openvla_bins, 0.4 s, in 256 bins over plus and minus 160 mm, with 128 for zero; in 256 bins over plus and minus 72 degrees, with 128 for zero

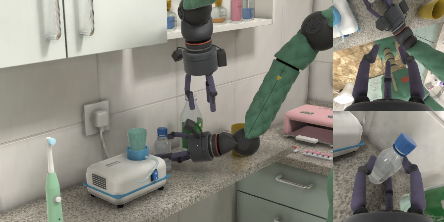R -14 116 1437, -94 13 32, -5 -97 24, 63. L 98 -20 1280, 13 89 43, 44 -44 79, 52. Camera 1463, -2 -97 -26

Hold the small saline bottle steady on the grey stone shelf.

150 122 116 128 126 127 133 128 128 128 128 128 128 130
